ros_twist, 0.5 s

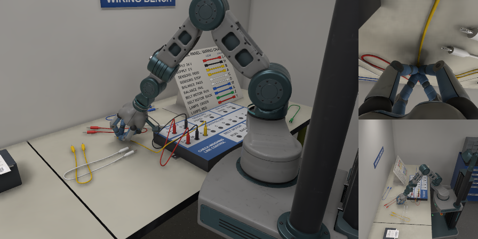R 623 -28 843, 57 10 -81, 45 79 41, 3, tips 0 -13 155, 13 0 155, 0 9 153, -8 0 152. Base. Camera -93 601 1317, 53 -75 -41, -82 -58 0

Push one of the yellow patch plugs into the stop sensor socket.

twist: {linear: {x: 0.000, y: 0.000, z: 0.047}, angular: {x: 0.00, y: 0.00, z: 0.00}}
gripper: {position: 0.000}
thumb: {thumb_x: 0.000, thumb_y: -0.024, thumb_z: 0.021}
index: {index_x: 0.034, index_y: 0.000, index_z: 0.033}
middle: {middle_x: 0.000, middle_y: 0.033, middle_z: 0.036}
ring: {ring_x: -0.036, ring_y: 0.000, ring_z: 0.036}
cmd_vel: {linear: {x: 0.000, y: 0.000}, angular: {z: 0.000}}
